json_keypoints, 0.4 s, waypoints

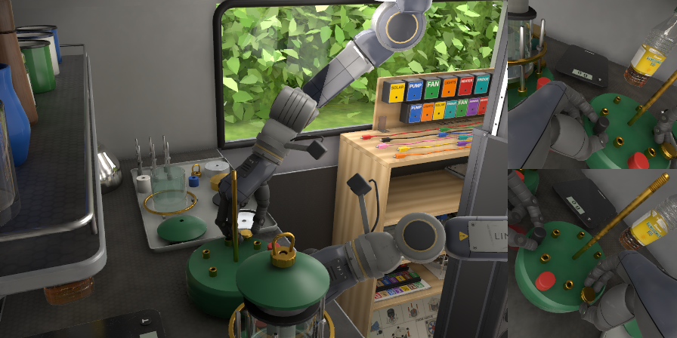R 522 -99 73, -1 -2 -100, 100 8 -1, 23, tips 16 29 124, 24 66 125, 6 67 125, -10 43 56, -22 41 51. L 550 26 63, 22 -81 -55, -97 -26 -1, 8, tips 20 -29 124, 18 -61 124, 6 -44 73, -10 -40 64, -21 -39 58. Base. Camera 858 524 503, -45 -80 -40, -87 50 0
{"right": {"points": [523.1, -97.0, 192.8, 500.4, -100.6, 73.1, 543.3, -97.2, 72.6], "thumb": [15.6, 28.5, 123.7], "index": [23.7, 66.5, 124.8], "middle": [6.1, 66.8, 124.7], "ring": [-9.9, 42.7, 56.2], "little": [-21.8, 41.5, 50.8]}, "left": {"points": [523.3, 123.0, 129.4, 535.9, 22.7, 63.1, 563.4, 30.0, 63.4], "thumb": [19.8, -28.9, 124.3], "index": [17.7, -61.3, 123.5], "middle": [6.3, -43.5, 72.7], "ring": [-10.0, -40.5, 64.3], "little": [-21.4, -39.3, 57.8]}, "base": [0.0, 0.0, 0.000]}

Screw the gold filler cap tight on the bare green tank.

{"right": {"points": [523.9, -98.0, 191.7, 508.5, -116.7, 72.0, 538.1, -81.8, 71.5], "thumb": [14.6, 27.0, 123.7], "index": [23.7, 66.8, 124.8], "middle": [6.3, 67.5, 125.1], "ring": [-9.8, 41.9, 59.6], "little": [-22.0, 40.6, 55.0]}, "left": {"points": [524.6, 121.1, 119.5, 533.5, 21.5, 50.9, 566.2, 30.2, 50.9], "thumb": [15.4, -26.9, 124.7], "index": [15.5, -67.5, 125.2], "middle": [6.3, -43.5, 72.8], "ring": [-10.1, -40.6, 63.8], "little": [-20.5, -39.2, 57.1]}}
